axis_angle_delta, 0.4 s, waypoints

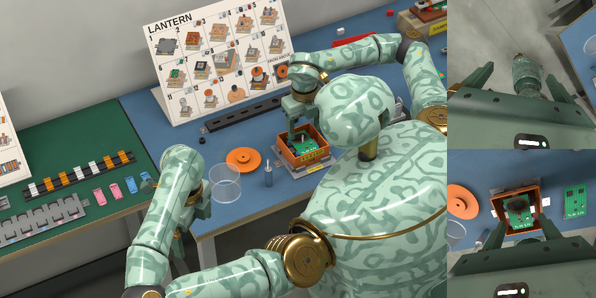R 471 -197 95, 0 -1 -100, -33 -94 1, 68. L 350 299 217, 0 0 -100, 32 -95 0, 110. Base. Camera -483 887 1471, 54 -46 -71, -69 -72 -7

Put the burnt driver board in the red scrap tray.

right position: 0.3 0.4 -4.0; rotation: 0.74 -0.67 -0.06 0.5
left position: 0.0 0.0 0.0; rotation: -0.97 0.22 0.07 0.1
base: 0.0 0.0 0.0
